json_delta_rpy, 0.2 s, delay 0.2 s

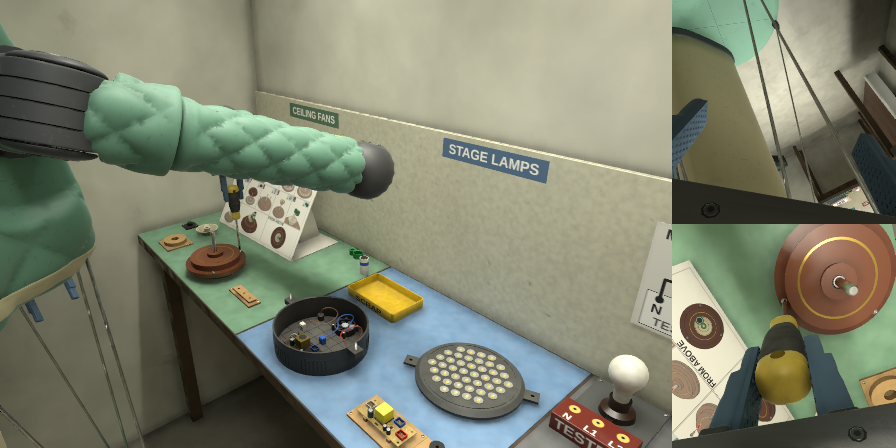R 651 -1 208, -2 -2 -100, -84 54 0, 31. L 244 278 -8, -16 -65 -74, 51 -70 50, 110. Base. Camera -295 -895 679, 79 46 -41, 50 -87 -2

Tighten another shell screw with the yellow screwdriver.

{"right": {"position": {"x": 0.5, "y": 0.1, "z": -0.1}, "rotation": {"roll": 0.2, "pitch": 0.0, "yaw": -21.9}, "grip": 0.20}}
